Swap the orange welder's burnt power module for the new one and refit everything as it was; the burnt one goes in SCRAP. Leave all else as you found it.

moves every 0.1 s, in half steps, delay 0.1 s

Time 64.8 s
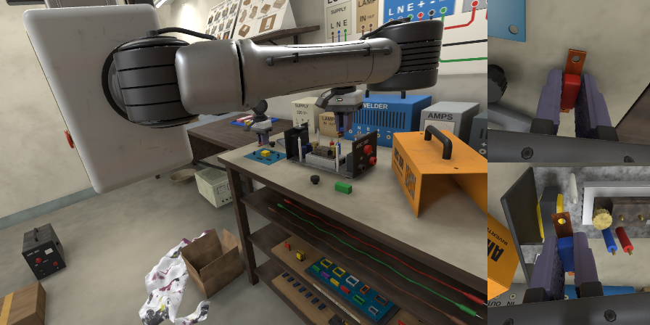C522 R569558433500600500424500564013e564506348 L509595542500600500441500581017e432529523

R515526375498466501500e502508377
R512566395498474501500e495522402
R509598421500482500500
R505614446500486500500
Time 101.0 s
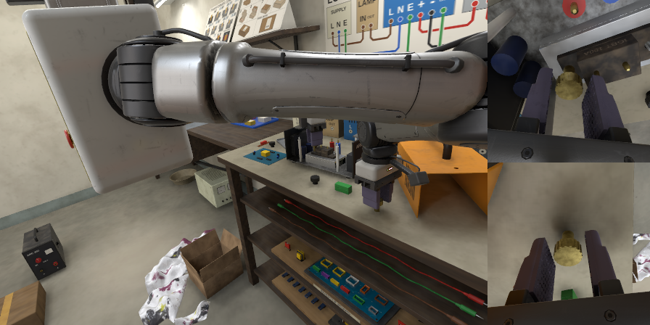C522 R566590382500600500412500453032e557514306 L551577466500600500507500400030e477520497

hold
hold
R500500500
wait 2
R500486500 L498500501500452500500
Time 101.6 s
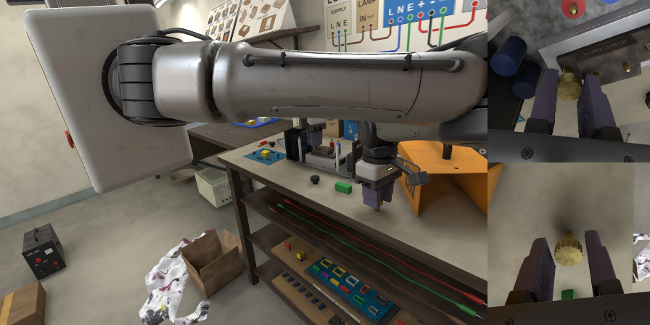C522 R566590382500600500412500453032e557514306 L551577466500600500507500400022e477520497

R500468500 L498500501500406500500e500502500
R500454500 L498500501500384500500
R498450501 L498500501500382500500
R498454501e501474494 L498500501500382500500
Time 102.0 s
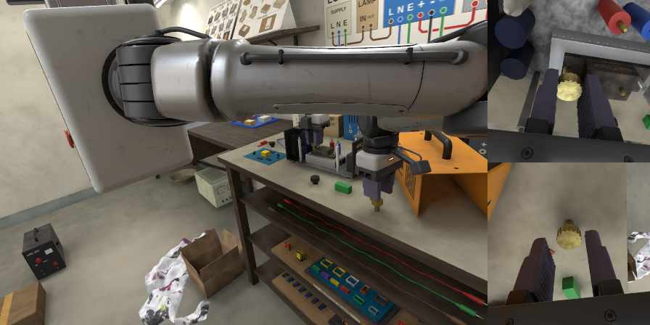C522 R566581382500600500412500453032e557511304 L551577466500600500574500433022e476522497

R500462500 L498500501500382500500
R500478500 L498500501500382500500
L498500501500382500500e497510500
L498500501500382500500
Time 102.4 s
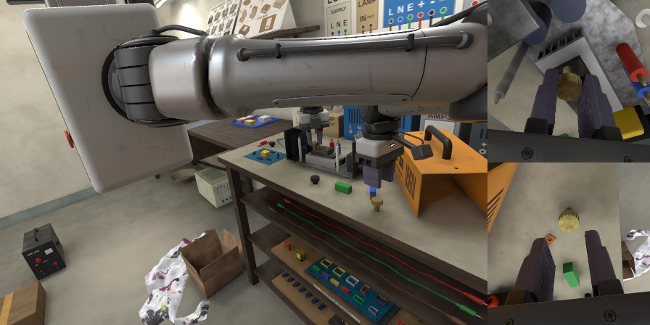C522 R566576382500600500412500453032e557508303 L551577466500600500599500512022e476525497

L498500501500382500500
L500500500500382500500
L500500500500384500500e498512497
L500500500502384499500
